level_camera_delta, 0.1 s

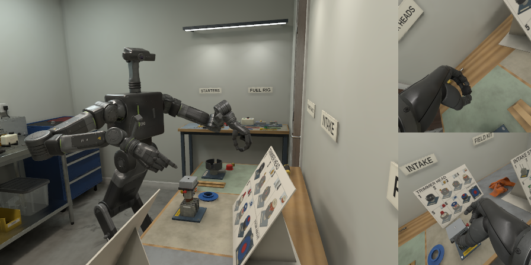R -118 317 984, 72 58 38, 46 0 -89, 40, tips 15 9 125, 15 84 126, 6 44 74, -10 40 66, -22 39 59. L 202 360 1333, -1 100 -1, -91 0 42, 21, tips 15 -29 124, 23 -64 125, 6 -65 125, -10 -42 56, -22 -41 51. Base. Camera 1420, -1 20 98, 100 3 0

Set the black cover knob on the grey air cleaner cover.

R497502494501500500501t500500500i500500500m500500500r500500499l500500500 L497499494501500500485t501485495i499507498m500508497r500500500l501501501 B502458469
